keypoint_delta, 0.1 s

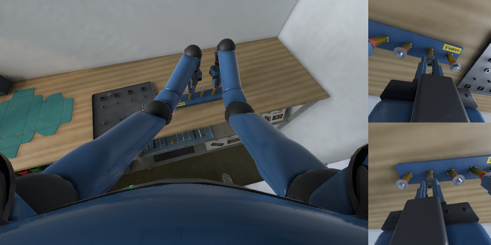R 184 646 594, 0 100 -1, -94 0 -34, 18. L 37 647 557, 0 100 0, -94 0 -33, 18. Base. Camera 756, 0 88 47, 100 0 0

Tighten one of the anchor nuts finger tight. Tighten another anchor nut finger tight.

R500500500512501504489501496 L500500500489501495512501503 B500500500
